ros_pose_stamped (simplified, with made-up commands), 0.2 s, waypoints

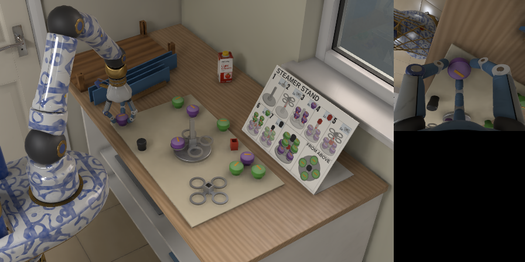R 406 236 40, 0 0 -100, 100 -5 0, 47, tips 0 -32 146, 27 16 146, -27 16 146. Camera -224 -1160 1192, 44 64 -63, 82 -57 0
pose: {position: {x: 0.4057, y: 0.2361, z: 0.0396}, orientation: {x: 0.723, y: 0.690, z: 0.002, w: 0.000}}
gripper: {position: 0.0470}
thumb: {thumb_x: 0.0000, thumb_y: -0.0317, thumb_z: 0.1461}
index: {index_x: 0.0273, index_y: 0.0159, index_z: 0.1460}
middle: {middle_x: -0.0271, middle_y: 0.0156, middle_z: 0.1462}

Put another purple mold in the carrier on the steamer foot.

pose: {position: {x: 0.4056, y: 0.2361, z: 0.0397}, orientation: {x: 0.723, y: 0.691, z: 0.002, w: 0.000}}
gripper: {position: 0.0408}
thumb: {thumb_x: 0.0000, thumb_y: -0.0277, thumb_z: 0.1471}
index: {index_x: 0.0243, index_y: 0.0139, index_z: 0.1470}
middle: {middle_x: -0.0245, middle_y: 0.0143, middle_z: 0.1472}
